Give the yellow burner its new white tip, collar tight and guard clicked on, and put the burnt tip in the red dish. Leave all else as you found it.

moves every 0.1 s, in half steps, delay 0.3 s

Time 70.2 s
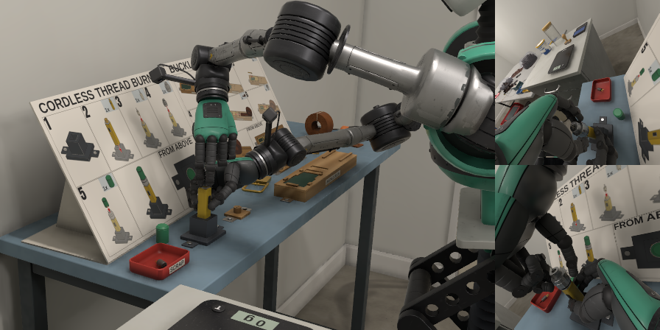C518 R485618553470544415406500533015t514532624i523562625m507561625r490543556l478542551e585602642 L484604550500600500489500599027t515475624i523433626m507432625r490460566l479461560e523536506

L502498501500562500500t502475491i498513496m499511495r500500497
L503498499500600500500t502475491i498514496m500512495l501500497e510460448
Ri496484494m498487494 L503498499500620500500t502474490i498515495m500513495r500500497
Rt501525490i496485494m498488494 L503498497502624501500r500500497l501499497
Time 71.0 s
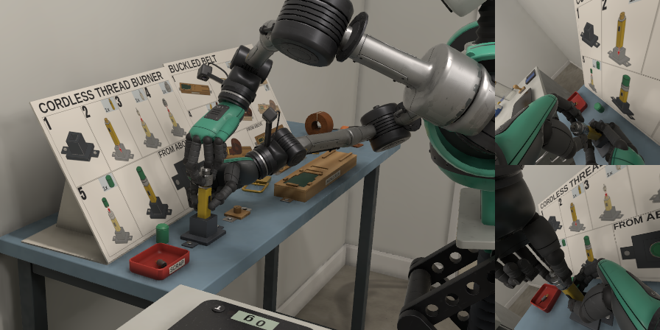C518 R485618553470544415406500533015t514532624i524562626m506561625r490543556l478542551e585602642 L484604550500600500571500570018t516470624i523437625m506436625r490460562l479461556e525528491

Rt502529488i498482493 L501498498503616499500t501486496i499508498m500506498l500499498e524552393
L500498496502608501500t500487496i499507498m500505498
Ri496483494 L499498497502598501500t500487496r499499499l500499499
Ri496484494 L499498497503588499500t500488496l500499499
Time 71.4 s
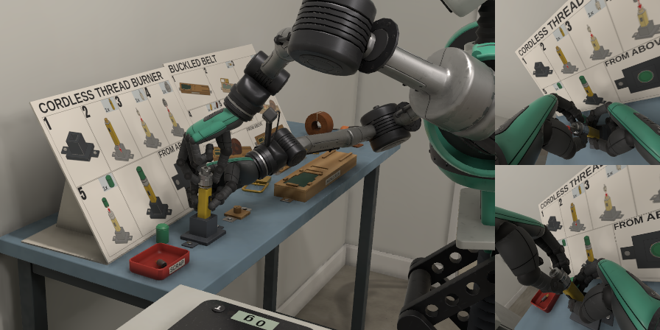C518 R485618553470544415406500533015t514532624i524561625m506561624r490543556l478542551e585602642 L484604550501600499599499489019t515470624i524437625m506436625r490460559l479460553e530529468

L498498499503582499500t501488497i498507498r500499499
Rt502527489m499487494e500500500 L498498499503582499500e492560488
L498498499503586499500t501485496i498508498m500507498r500499499e483578500
L496498498501590498500t501484495e476584516
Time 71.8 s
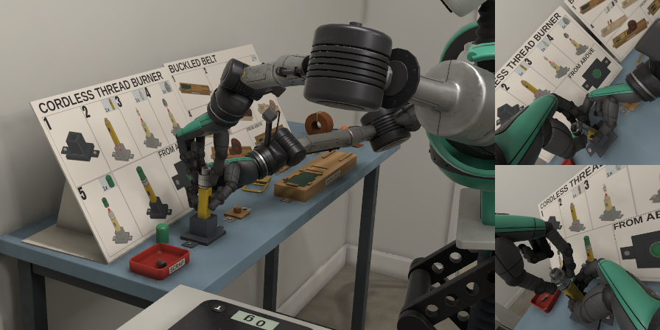C518 R485618553470544415406500533015t514532624i524561625m506561624r490543556l478542551e585602642 L485604550500600499567499426019t515470624i524436625m506435625r490458557l478459552e533538455

L498498499501600498500t501484495i499510497m500507498e467570543
L500498500501612498500i499509497
L499498502501622498500t500486496
L499498502499622497500t500487497i499508498m500506498
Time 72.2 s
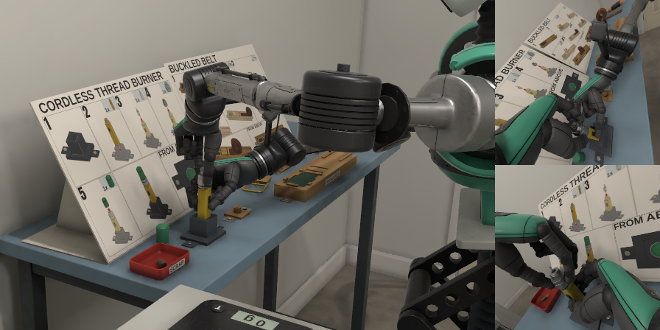C518 R484618553470544415406500533015t514532624i524561625m505561624r490543556l478542551e585602642 L484604549499600499512499401020t515470624i523436626m506436625r490458556l478459551e530551455

L501498503499586497500t500488497e471500588
L501498503499538497500
Lt500490497i498507498m500505498
Lt500491498i498506498m500504499
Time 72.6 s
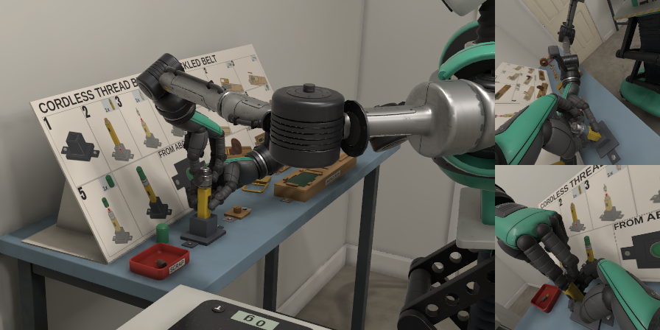C518 R484618553470544415406500533015t514532624i524562626m505561624r490543556l478542551e585602642 L484605549499600500435499424019t515470624i524436625m506435625r490458556l478459551e522559473

Lt500493498i499505498m500503499
L502498501500498500500t500497499i500502499m500501499
L502498501500490500500t501500500i501500500m500500499
L503498499500456500500t500501500i500499500m500499500
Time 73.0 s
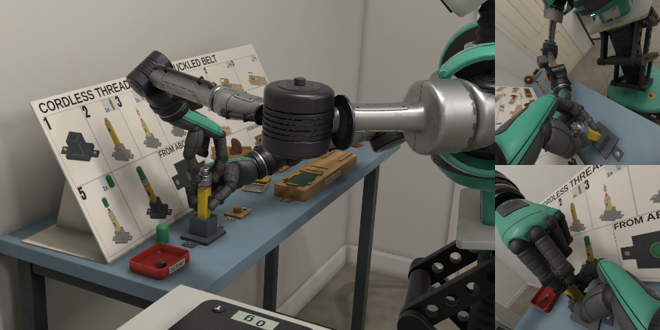C518 R484618553470544415406500533015t514532624i524562626m505561625r490543556l478542551e585602642 L484605549500600500423500436020t515471624i524436626m507435625r490457556l478459551e520558478

L501498498500416500500t500501500i500498500m500498500
L502498496500392500500t500502500i500498500m500497500e536490405
L503498497502386501500t500504500i500495500m500496500r500500501
L504498500502392501500i499495500r500502503l501502503
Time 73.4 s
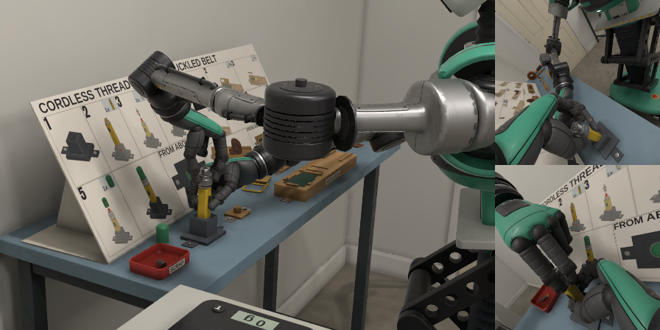C518 R484618553470544415406500533015t514532624i524561625m505561625r490543556l478542551e585602642 L484605550500600500432500427022t516472624i525435626m507435625r490457556l478459551e521558474

L504498502503398499500i499497500r500502506l500502505e532476448
L504498502503404499500r500501504l500501504
L504498502502408501500r500500503l500500502
L504498502500408500500r500500502l500500502
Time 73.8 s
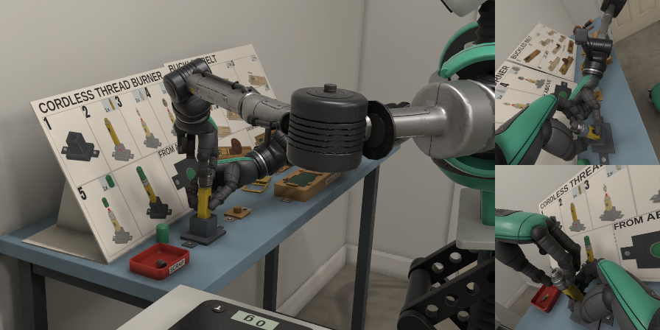C518 R485618553470544415406500533015t514532624i524561626m505561625r490543556l478542551e585602642 L484605549500600499502499400030t515475624i524430626m507430625r490458557l478459552e529556457

L504500502500402500500r500500502e490498513
Re501494503 L502500501499394502500r500500502
L502500501499388502500r500500502l501500502
L499498502499386502500r500500502
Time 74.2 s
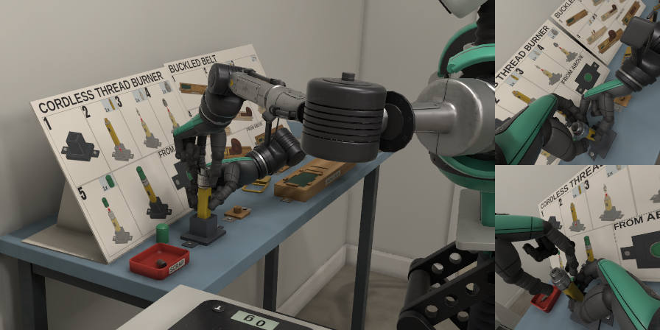C518 R485618553470544415406500533015t514532624i524561625m505561625r490543556l478542551e584603642 L484604549501600500564499423032t515476624i524429626m507430625r490459562l478460556e532551453

L501502503498384499500r500500502e457488595
L499500502498384499500l500500501e462484603
L500498500496384498500e470490606
L502498501496384498500e480474613
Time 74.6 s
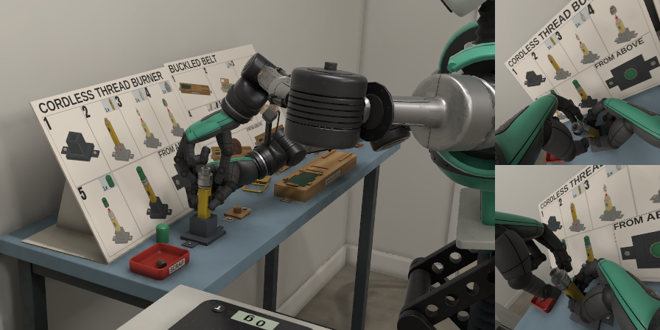C518 R485618553470544415406500533015t514532624i524562626m505561625r490543556l478542551e584602642 L485604550500600501600500490032t515476624i524429626m507430625r490459565l479461558e526550462

L504500502497384497500e494450612
L502500501496384498500e505444605
L503498499496384498500e511450600
R503500499e499498502 L503498499497388497500e517460591
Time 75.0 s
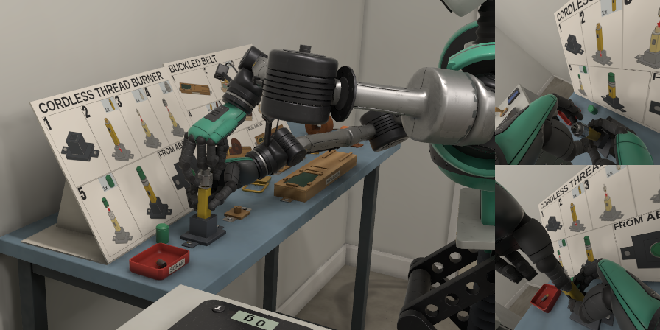C518 R485618553470544415406500533015t514532624i524561625m505561625r490543556l478542551e584602642 L484604550500600501575499566032t515476624i524429626m507430625r490459566l478461559e520546483

Re501502503 L500494500500422500500e515474560
L499496502500466500500
hold
hold
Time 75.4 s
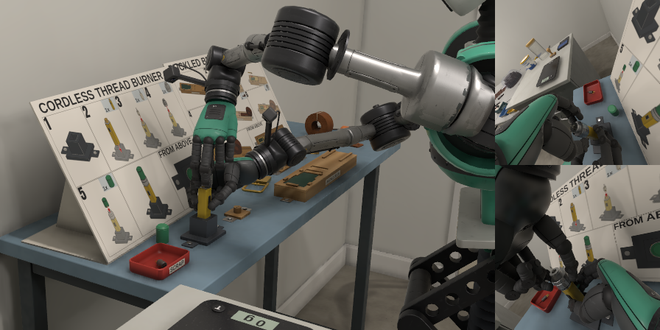C518 R485618553470544415406500533015t514532624i524561625m505561625r490543556l478542551e584602642 L484605550500600500503500600032t515476624i524429626m507430625r490459566l478461559e522536503

L503498499
hold
Lt500496500i500506500m500504500
L500498500500502500500t500495500m500505500
L500498500500504500500i500506500m500505500
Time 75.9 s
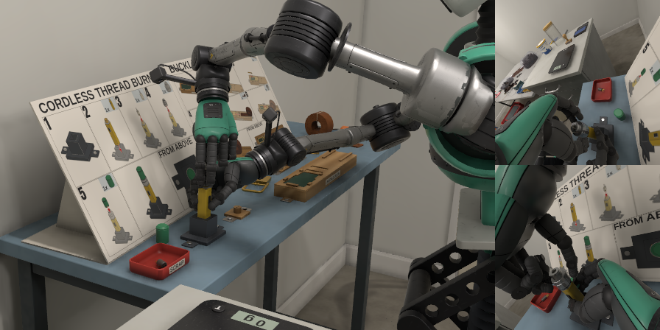C518 R485618553470544415406500533015t514532624i524561626m505561625r490543556l478542551e584602642 L484604550500600500488500599032t515476624i524429626m507430625r490459566l478461559e523535507

L502498501500508500500m500501500
L502500501500512500500t501487496i499508497m499506497r500500499l500500499
L502500501500518500500t502474491i498513495m499512495r500500497l501500497
L502498501500536500500t502472489i498515495m499513494
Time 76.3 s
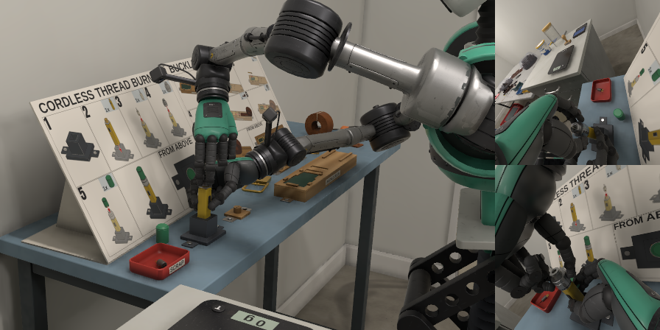C518 R485618553470544415406500533015t514532624i524561626m505561625r490543556l478542551e584602642 L484604550500600500490500599023t515472624i524435626m507434625r490459566l478461559e523535507

L503498499500574500500m500513495r500500497e507470462
L503498497502608501500r500500497l501500498
L503498497502622501500t501476491i498513496l500500498e513460419
L503498497500624500500t501479492i498511496m500511496r500500497l500500498
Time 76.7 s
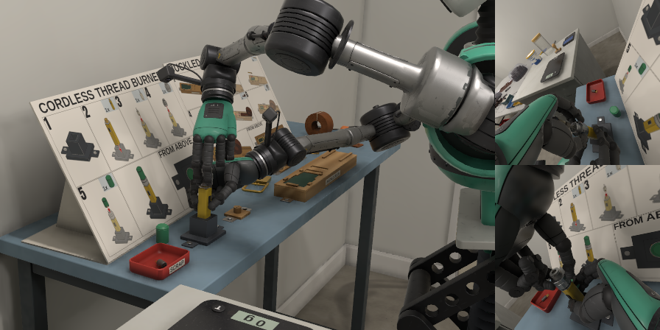C518 R485618553470544415406500533015t514532624i524561625m505561625r490543556l478542551e584602642 L484604550500600500511500599018t516469624i524437625m506435624r490459563l479461557e523534505

L503498497500624500500t500482494i498509497m500509497r500500497l500500498e519482400
L503500497500624500500t500485496i498508498m500507498l500499498
Rt501526489m500488494 L503500499502624501500t499487496i498507498m500506498r500499497l500499498
L502500496503622499500t499488496i499506498l500499498e524544382
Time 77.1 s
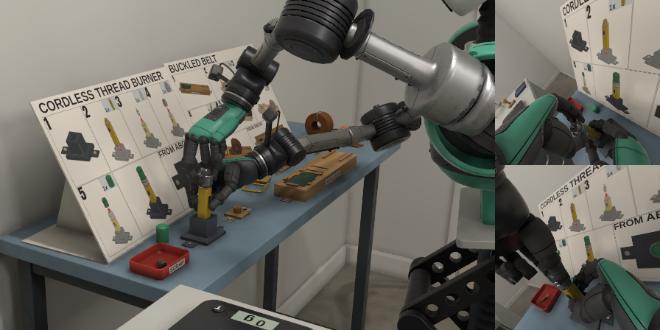C518 R485618553470544415406500533015t514532624i524561626m505561625r490543556l478542551e584602642 L484604550500600500588500547018t516470624i524437625m507435625r490460559l479461554e526526484

L502500496502612501500t499490497m500505498
L501500498502602501500i499506498r499499499l500499499
Rt501528489i497483493 L501498498502594501500t500487496i499507498m499506498
L499498497503586499500t500484495i498508498m499508498r499498499
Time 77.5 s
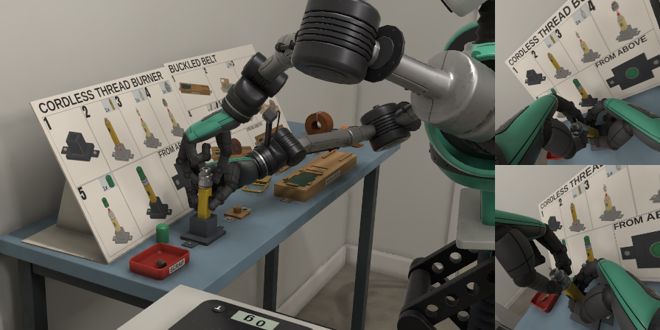C518 R485618553470544415406500533015t514532624i524561625m505561624r490543556l478542551e584602642 L484604550501600499596499473019t516470624i524437625m507435625r490459557l478459552e530530467

L496498498503580499500t501482494m500508497
Re499498502 L496498498503580499500i498509497m500509497e489564489
L498498499503584499500t500483495e480584503
L496498498501590498500m500508497e476586516
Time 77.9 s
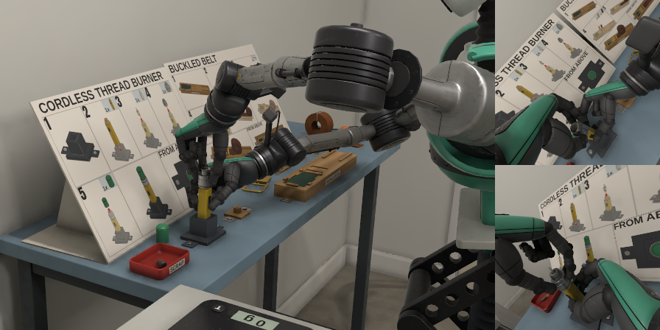C518 R485618553470544415406500533015t514532624i524561625m505561624r490543556l478542551e584602642 L485604550500600499560499420019t516470624i524437625m506435625r490457556l478459551e533537455

L496498498501602498500
L498498499501614498500t499484495i499508498m500507498
L499498502501622498500t499485496
L499498502501620498500i499507498m500507498
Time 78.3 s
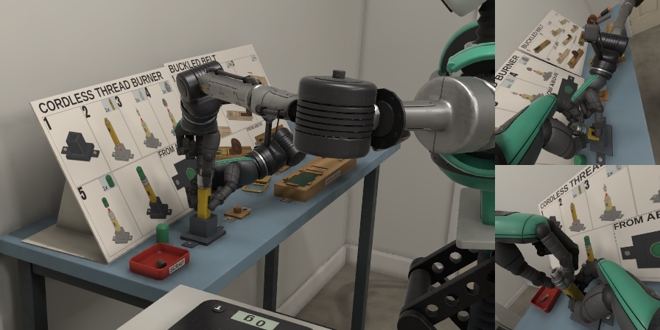C518 R485618553470544415406500533015t514532624i524562625m505561624r490543556l478542551e584602642 L484605549499600499502499400019t516470624i524437625m506436625r489457556l478458551e530551456

L499498502501582498500t499487497m500507498
Lt498489497i499506498m500506498
L503498499499506497500t498490497m500505498
Lt498492498i499505499m500504499
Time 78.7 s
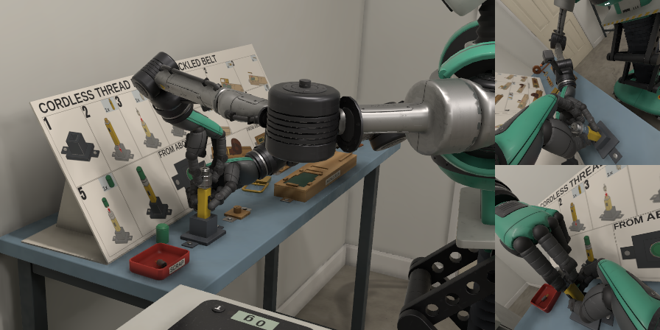C518 R485618553470544415406500533015t514532624i524562625m505562624r490543556l478542551e584602642 L484605550499600501425500434019t516470624i524437625m506435625r489457556l478458551e521558477

Lt498493498i499504499
Lt499494498i499503499m500503498
L499498502500496500500t500498499i500501499m500501499
L499498502500488500500t501500500i500500499m500499500
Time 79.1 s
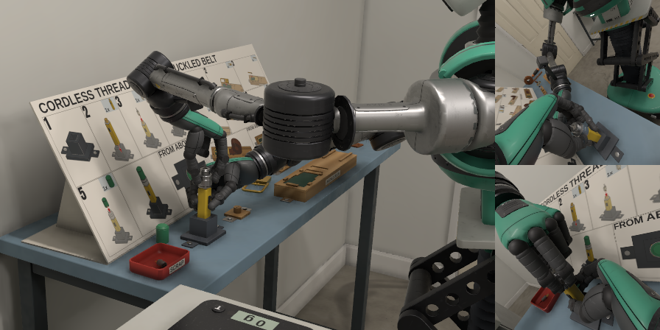C518 R485618553470544415406500533015t514532624i524562625m505562624r490543556l478542551e584602642 L484605549500600500423500436020t515471624i524437626m506435626r489457556l478458551e520558478

L500498500500452500500t500501500i500499500
L501498498500414500500t499501500i500498500m500498500e528492414
L503500497500392500500t499502500i500498500m500497500
L503498497500386500500t500504500i500495500m500495500r500501501l500500501
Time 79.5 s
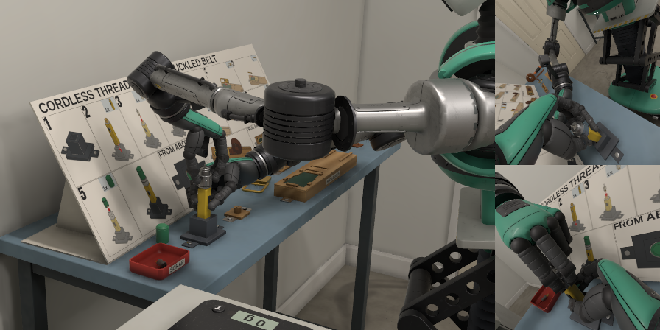C518 R485618553470544415406500533015t514532624i524562625m505562624r490543556l478542551e584602642 L484604550500600500428500431022t516472624i525436625m507434625r489457556l478458551e521558477

L504498500502390501500i499495500m500497500r500502504l500500503e540476428
L504498502502398501500i499497500r500501503l500501503
L504498502502404501500t500501500r500501506l501502506
L504498502502408501500l501501503
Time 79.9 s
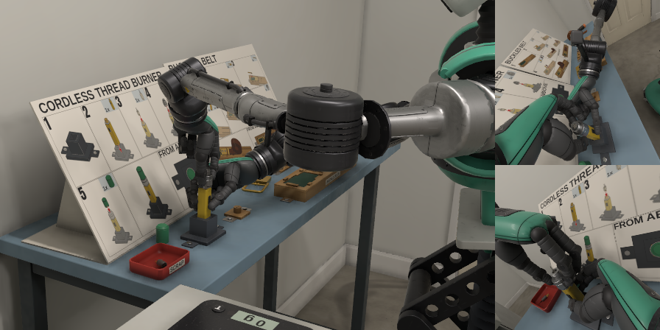C518 R485618553470544415406500533015t514532624i524562625m505562624r490543556l478542551e584602642 L484605549500600499495499400029t515475624i525432625m507430625r490458556l478458551e527556460

L504500502502408501500r500500504l500500503
L502500501500402500500r500500502l500500502e489498517
Ri497481493m500487495 L502500501500394500500r500500502
L499500502499388502500
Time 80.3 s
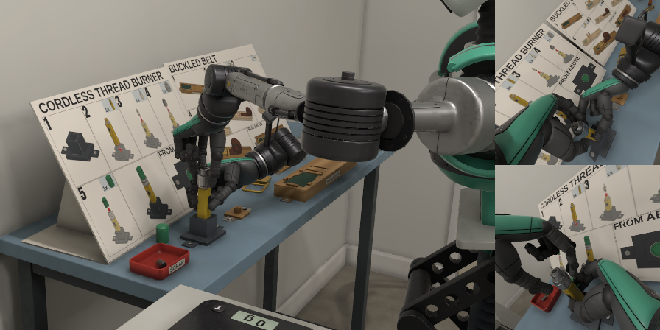C518 R485618553470544415406500533015t514532624i524562625m505562624r490543556l478542551e584602642 L484604549500600500559500419032t515476624i524430625m507430625r490459563l478460557e532551452

L499500502497386501500r500500501l501500501e459486580
Rt501526490i496482493 L501500503498384499500r500501501e459480596
Rt501525490m500488495 L500498500498384499500e464480604
Rt501524491i496483494 L500498500496384500500l500501501e471486609
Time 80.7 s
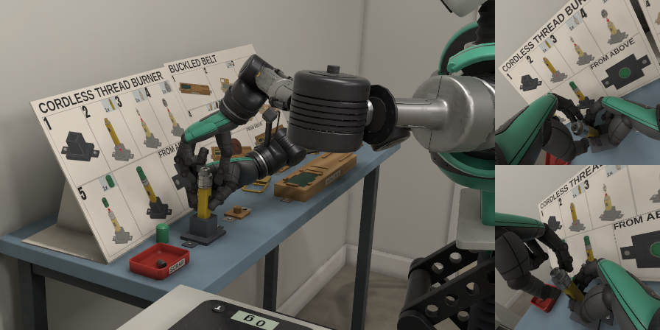C518 R485618553470544415406500533015t514532624i525562626m506562625r490543556l478542551e584602642 L484605550500600501598500482032t515477624i524430625m507430625r490459565l478460559e528551459

Rm500489495 L502500501496384498500e482474609
Rt501523491 L502500501496384498500e495448613
L503500499496384498500e507440606
Re498500499 L501496498496384498500e515448601
